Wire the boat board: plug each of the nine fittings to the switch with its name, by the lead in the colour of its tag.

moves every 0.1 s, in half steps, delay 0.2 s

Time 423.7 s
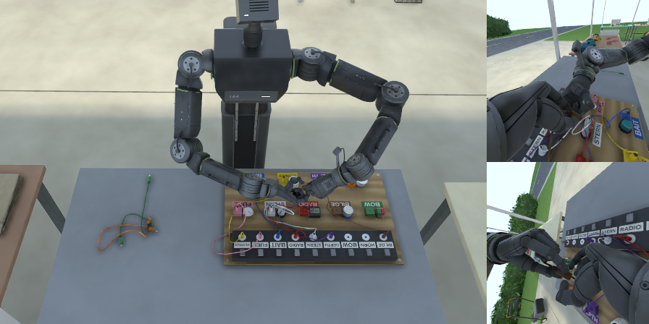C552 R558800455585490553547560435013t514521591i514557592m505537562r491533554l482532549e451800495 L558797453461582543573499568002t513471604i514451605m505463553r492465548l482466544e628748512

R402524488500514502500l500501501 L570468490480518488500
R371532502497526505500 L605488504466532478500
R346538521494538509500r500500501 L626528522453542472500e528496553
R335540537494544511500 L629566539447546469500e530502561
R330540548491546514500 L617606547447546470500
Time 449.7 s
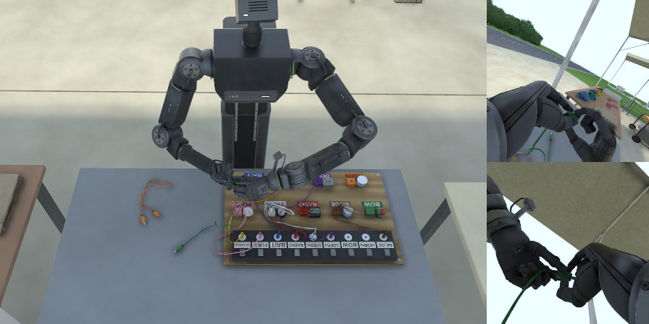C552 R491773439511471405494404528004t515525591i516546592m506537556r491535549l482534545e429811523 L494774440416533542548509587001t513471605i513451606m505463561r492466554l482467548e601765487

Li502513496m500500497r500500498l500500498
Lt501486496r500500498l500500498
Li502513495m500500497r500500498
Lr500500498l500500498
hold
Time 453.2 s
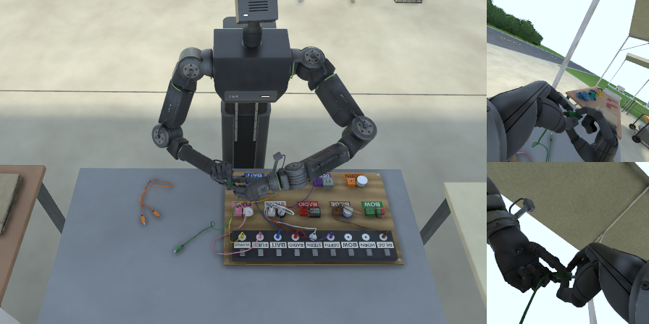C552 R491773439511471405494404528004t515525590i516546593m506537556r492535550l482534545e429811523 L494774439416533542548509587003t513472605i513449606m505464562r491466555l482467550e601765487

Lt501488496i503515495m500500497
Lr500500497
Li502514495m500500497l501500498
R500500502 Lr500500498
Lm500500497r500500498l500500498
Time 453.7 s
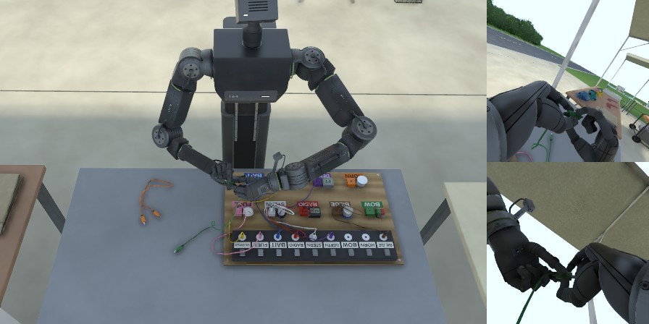C552 R491773439511471405494404529004t515525590i516546593m506537556r492535550l482534545e429811523 L494774439416533542548509587001t513472604i515451606m505464559r491466553l482467548e601765487

hold
Lm500500497r500500498l500500498
hold
Lr500500498l500499498
Lm500499498r500499498
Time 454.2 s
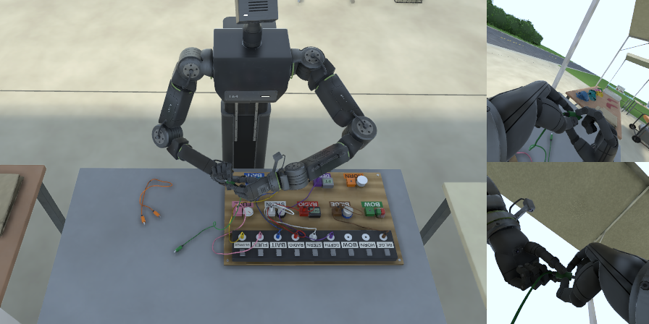C552 R491773439511471405494404528004t515525590i516546593m506537556r492535550l482534545e429811523 L494774439416533542548509587002t513472604i513451606m505464555r492467551l482467545e601765487

Rt500501500i500497498
Rt500501500i500499500
Rt500499500i500501500
Rt500498500i500501500 Lr500499499l500499499
Rt500497501i500502500
Rt500496501i500503500
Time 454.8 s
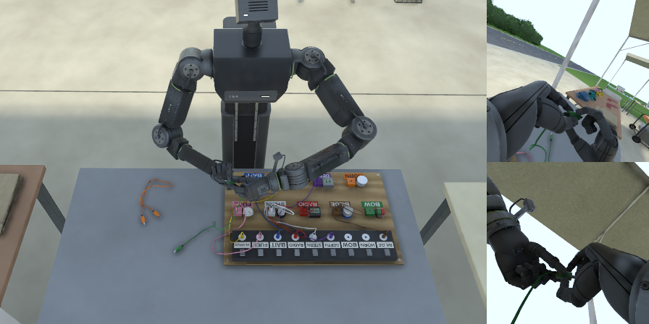C552 R491773439511471405494404528005t515525590i515547593m506537556r492535550l482534545e429811523 L494774439416533542548509587002t513472604i513451606m505463553r492466548l482466544e601765487

Rt499494501i499509499m500500502r500500501l500500501
Rt499496500i499510499m500500504l500500502
Rt499499500i499507499m500500505r500500502 Lr500499499
Rt500503499m500500504
R499498504m499500503r500500502l500500501
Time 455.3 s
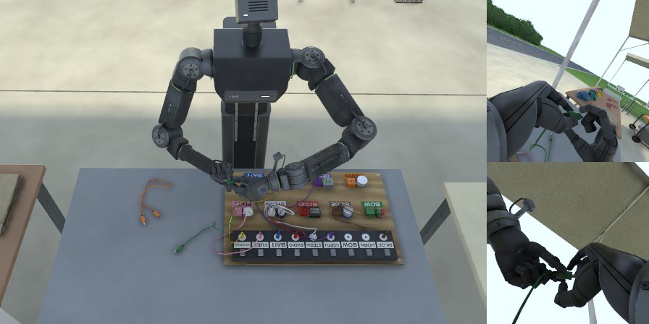C552 R491773439511471405494404529016t514518591i515556592m506537558r492535550l482534546e429811523 L494774439416533542548509587002t513472604i513452606m505463553r492465548l482465543e601765487

R500500510m499500503l500500501
R495506522t500501500m499500503r500500502l500500501
R485518540502500500500m500500503l500500501e484504536
R475530552512502502500m500500501l500500501
R460542547536506505500m500500499r500499501
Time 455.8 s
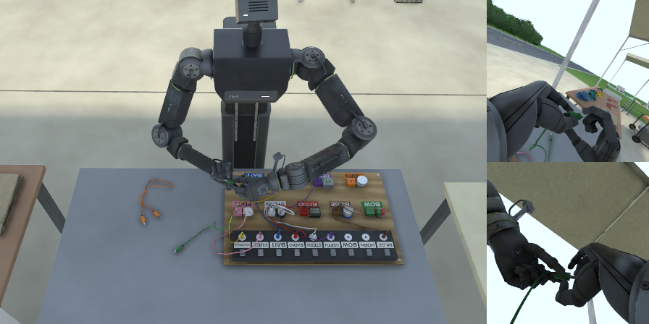C552 R491774441511471405494404528013t514521590i514558592m505536563r492535553l482534548e429812524 L494774439416533542548509587002t513472604i513452606m505463553r492464547l482465543e601765487

R450552534560510508500m500500499
R443558517577512514500l500499501
R443562507582512519500r500499501
R449558498576508520500
R455554493569506521500l501500501e476488538
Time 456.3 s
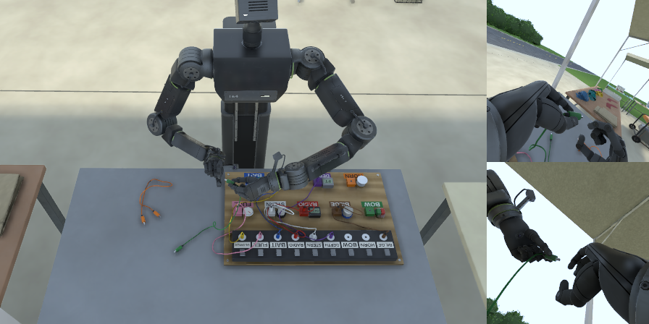C552 R481784447507503400500400497013t514522590i514558592m505536563r492534554l481534549e422812539 L494774439416533542548509587002t513472604i513452606m505463553r492464547l482465543e601765487

R457550489561502521500l501500501e460478504
R456554485561500523500e442464476
R452562478564498528500e424448451
R447572472569496531500e414430433
R440582465573490534500e411414420
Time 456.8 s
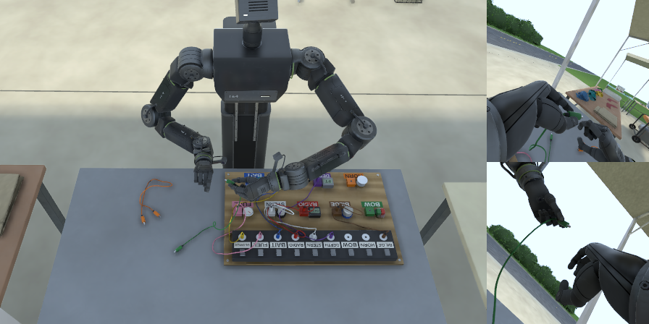C552 R472797444499547412514413453013t514521590i514558592m505536563r492534555l482533550e416809547 L494774439416533542548509587002t513472604i513452606m505463553r492464547l482465543e601765487

R433592461577486534500e414402414
R427596458575478532500
R426596456574474528500
R427594456569470521500
R431588457563468513500
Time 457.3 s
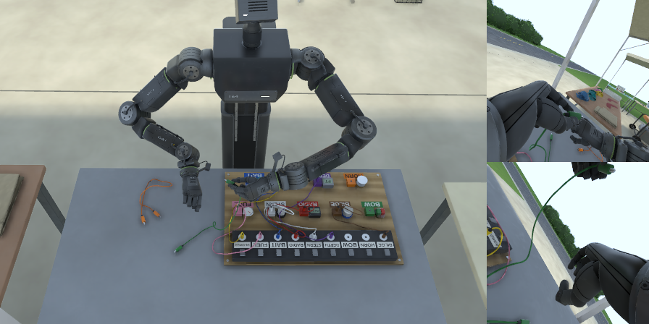C552 R460815437490582443537450422013t514521590i514558592m505536563r492534555l482533550e400793532 L494774439416533542548509587002t513472604i513452606m505463553r492464547l482465543e601765487

R439580461556468506500
R447572462549470498500
R456564466542474493500
R464558468539476490500
R469554471535480487500
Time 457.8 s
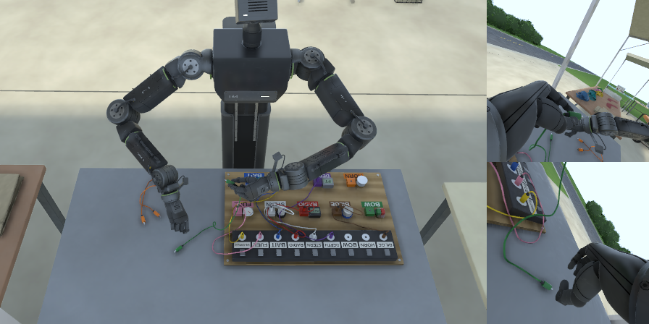C552 R448832430490596475556484419013t514521590i514558592m505536563r492534555l482533550e394779518 L494774439416533542548509587002t513472604i513452606m505463553r492464547l482465543e601765487

R475548474532482486500
R484542480525484487500
R491534486519488488500
R498524491
R499514496
